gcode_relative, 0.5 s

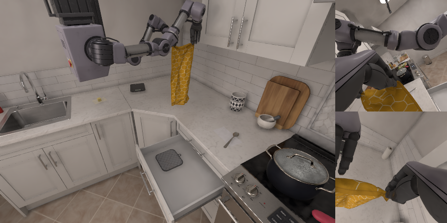R 699 -124 857, 0 0 -100, 62 78 0, 0, tips 14 39 125, 21 50 126, 5 52 125, -11 47 122, -28 48 109. L 551 -76 856, -7 -51 -85, 3 86 -52, 0, tips 14 -39 126, 20 -46 124, 5 -50 127, -11 -47 122, -28 -48 109. Base. Camera -170 -1013 1052, 49 69 -53, 81 -59 -3

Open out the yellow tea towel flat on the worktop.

T1 G91 G1 X0.0 Y0.0 Z0.0 A0.0 B0.0 C0.0 S0.4
M100 (base) -25.1 -124.7 3.0
